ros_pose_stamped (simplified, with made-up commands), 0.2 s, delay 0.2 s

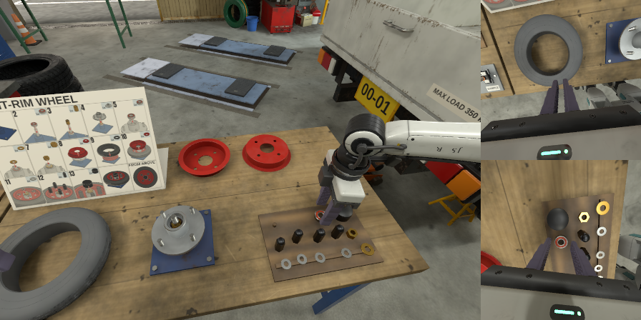R 402 -279 861, -1 0 -100, -97 26 1, 49. L 331 359 998, 0 0 -100, 0 -100 0, 12. Base. Camera 149 -13 1364, 68 -11 -72, -16 -99 0
right_pose: {position: {x: 0.4024, y: -0.2793, z: 0.8606}, orientation: {x: 0.610, y: -0.793, z: -0.001, w: 0.003}}
right_gripper: {position: 0.0487}
left_pose: {position: {x: 0.3311, y: 0.3593, z: 0.9977}, orientation: {x: 1.000, y: 0.000, z: -0.001, w: 0.002}}
left_gripper: {position: 0.0122}
base: {forward: 0.0000, left: 0.0000, turn_left: 0.000}

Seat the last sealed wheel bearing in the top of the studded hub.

right_pose: {position: {x: 0.4024, y: -0.2789, z: 0.8471}, orientation: {x: 0.610, y: -0.793, z: -0.001, w: 0.001}}
right_gripper: {position: 0.0227}
left_pose: {position: {x: 0.3310, y: 0.3593, z: 0.9977}, orientation: {x: 1.000, y: 0.000, z: -0.001, w: 0.001}}
